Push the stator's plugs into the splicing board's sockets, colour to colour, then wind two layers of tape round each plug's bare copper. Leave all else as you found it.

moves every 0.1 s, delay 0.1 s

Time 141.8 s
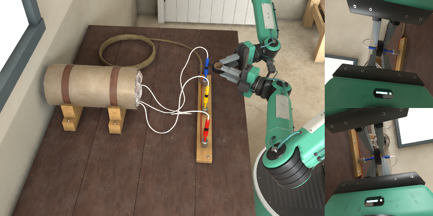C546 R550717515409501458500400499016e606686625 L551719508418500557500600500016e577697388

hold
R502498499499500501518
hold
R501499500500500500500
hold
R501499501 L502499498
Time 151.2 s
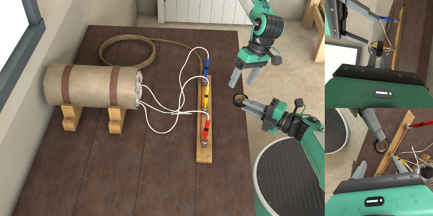C546 R561709477474595485421470447078e566652577 L564718464418500557500600500016e603678349

R504492483509499485500
R504493486507499488500
R503495490504499492500e498496481
R502497495502499495500
hold
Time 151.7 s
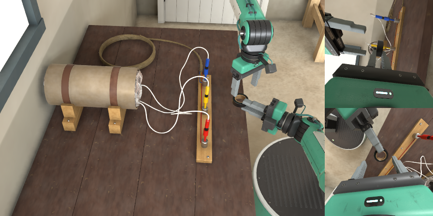C546 R563705468498600499418498443078e563649562 L564718464418500557500600500016e603679349

hold
hold
hold
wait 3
R501499502 L502499502
hold
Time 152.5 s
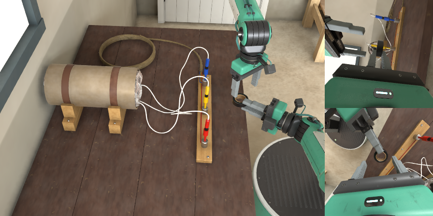C546 R563705468500600500418500442078e563649561 L564718464418500557500600500016e603679349

hold
hold
R498509500
R495519499
R497524499
R499524500
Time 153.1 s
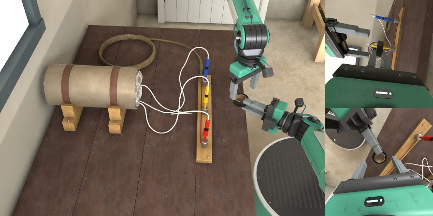C546 R561711467500600500418500442078e563653560 L564718464418500557500600500016e603679349

R501517501
R501509501
R501504501
hold
hold
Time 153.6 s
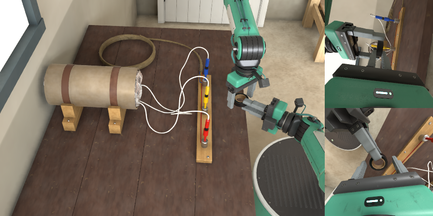C546 R561718467500600500418500442078e564656560 L564718464418500557500600500016e603679349

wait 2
R501499500500500500460
R501499500500500500460
R502499501500500500460
R501499501500500501460
R501499501500500501490
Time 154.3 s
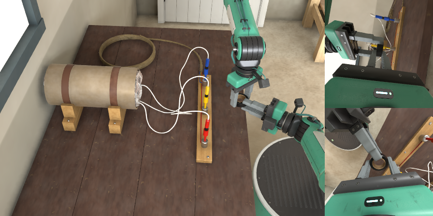C546 R561718467500600500418500443051e564656560 L564718464418500557500600500016e603679349

R500499501500500500490 L501499501500500500500
R500499500500500500490
hold
hold
R501499501
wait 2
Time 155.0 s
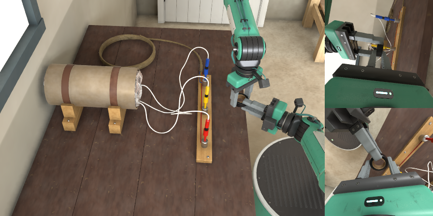C546 R561718467500600500418500442051e564656560 L564718464418500557500600500016e603679349

L502499501500500500518
hold
L501499501
hold
R501499502 L502499500
R502499508 L506499498
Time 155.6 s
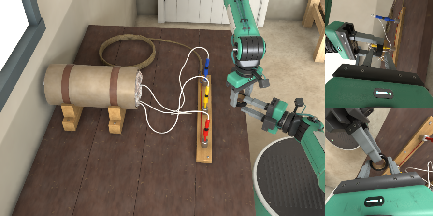C546 R561718467500600500418500442051e564656560 L564718464418500557500600500034e603679349

R502499517 L512499494
R501500532500501500500 L521498492e511495493
R500501545500503500500 L527497493e512497493
R499503553500504500500 L521496501e505502498
R497505555500505500500 L510496508
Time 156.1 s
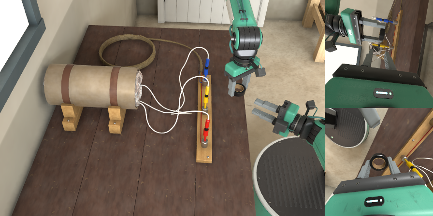C546 R561719483499600500417499445051e565656573 L573717461418500557500600500034e607678346

R495505555500505500500 L503498508
R495505556500505500500e520498551
R496504555501505500500e522496549
R496504555501505500500e525499547
R495505555500505499500e528499546
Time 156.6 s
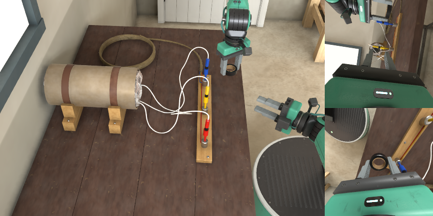C546 R558722517499600500411499454051e579656607 L575716463418500557500600500034e606680347

R495505555500506499500e530498543
R496504555500506500500e532497540
R496505555501505500500
R495505555501505500500
R495505555500505500500 L501499500
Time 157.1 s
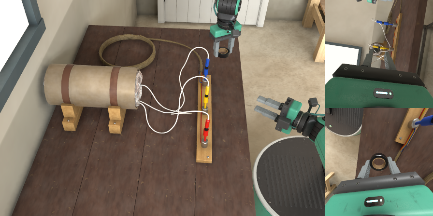C546 R555725547500600500407500464051e597654629 L575716463418500557500600500034e606680347

R495505555500505501500
R495505555500505501500e534496525
R495504555500505500500e532496521
R495504554501506500500e530498518
R496508553501506500500e526499514
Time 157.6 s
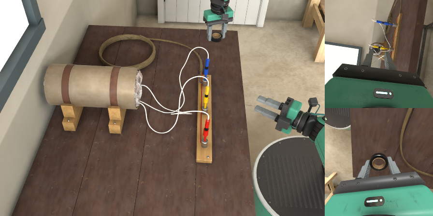C546 R552728578500600500404500473051e617653642 L575716463418500557500600500034e606680347

R496513549500505500500e522500511
R497520533
R499526516
R500523505501501500500
R501515500
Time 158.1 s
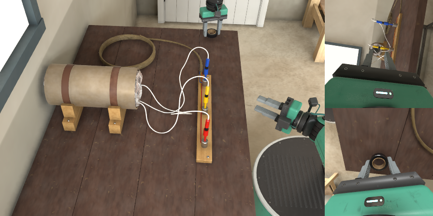C546 R551738593500600500403500478051e623655645 L575716463418500557500600500034e607680347

R501508499
R501504499
hold
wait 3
R501499499
R501499498 L501499499
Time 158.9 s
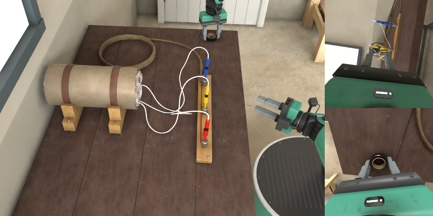C546 R550742593500600500402500479051e622657645 L575716463418500557500600500034e606680347

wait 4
R501500500
R501501500
hold
R501502500 L500500500
hold
hold
R501502500500500500521
hold
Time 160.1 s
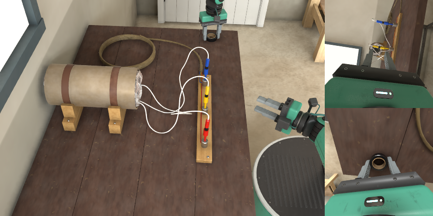C546 R550742593500600500402500478051e622657644 L575716463418500557500600500034e607680347

hold
hold
R500499500
R500493500
R500483499
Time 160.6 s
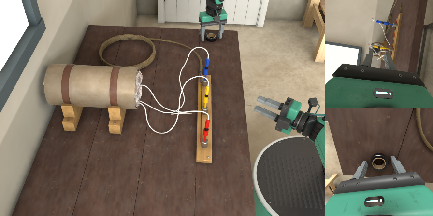C546 R550741593500600500402500478072e622657644 L574716463418500557500600500034e607680347

R501467499
R501454500e505482504
R501450500
R500452500
R501464500
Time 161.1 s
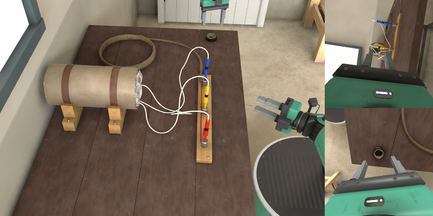C546 R550719593500600500402500478072e626649646 L575716463418500557500600500034e607680347

R501477500
R501489499
hold
R501499500
hold
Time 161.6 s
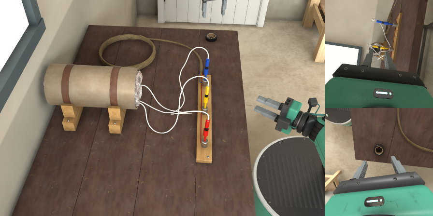C546 R551713593500600500402500478072e626647647 L574716463418500557500600500034e607680347

hold
hold
hold
hold
hold
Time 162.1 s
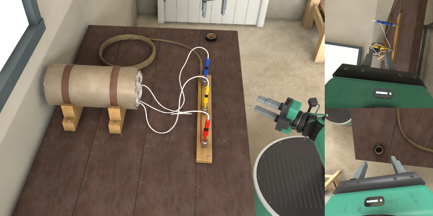C546 R551713593500600500402500478072e626647647 L574716463418500557500600500034e607680347

done
